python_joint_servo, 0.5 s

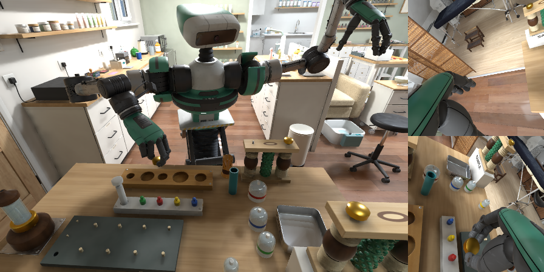R joints 102 75 -80 115 98 -66 -2, 476 -223 187, 0 -1 -100, 72 69 -1, 22, tips 15 28 124, 24 66 125, 6 65 125, -10 42 56, -22 42 51. L joints 162 84 -94 103 88 -116 30, 342 448 431, 0 0 -100, -95 -30 0, 96, tips 15 12 123, 21 -106 124, 4 -106 125, -13 -107 122, -28 -104 102. Torso joints 239. Base. Camera 949 -157 530, -85 13 -51, 17 99 -2
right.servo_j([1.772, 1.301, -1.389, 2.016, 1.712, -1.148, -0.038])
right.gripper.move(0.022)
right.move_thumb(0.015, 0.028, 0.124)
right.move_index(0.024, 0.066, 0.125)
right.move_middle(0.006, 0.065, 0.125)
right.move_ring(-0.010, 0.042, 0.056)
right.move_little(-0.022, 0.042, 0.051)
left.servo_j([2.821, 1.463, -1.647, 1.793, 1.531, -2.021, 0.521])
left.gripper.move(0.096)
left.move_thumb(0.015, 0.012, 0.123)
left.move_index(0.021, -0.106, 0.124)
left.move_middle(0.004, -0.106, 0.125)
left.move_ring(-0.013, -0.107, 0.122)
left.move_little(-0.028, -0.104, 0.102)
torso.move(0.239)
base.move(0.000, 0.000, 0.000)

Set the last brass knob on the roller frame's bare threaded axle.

right.servo_j([1.863, 1.031, -1.469, 2.085, 1.621, -1.108, 0.223])
right.gripper.move(0.007)
right.move_thumb(0.016, 0.049, 0.117)
right.move_index(0.022, 0.056, 0.122)
right.move_middle(0.006, 0.054, 0.121)
right.move_ring(-0.010, 0.042, 0.057)
right.move_little(-0.021, 0.041, 0.051)
left.servo_j([2.824, 1.459, -1.644, 1.787, 1.533, -2.025, 0.519])
torso.move(0.237)
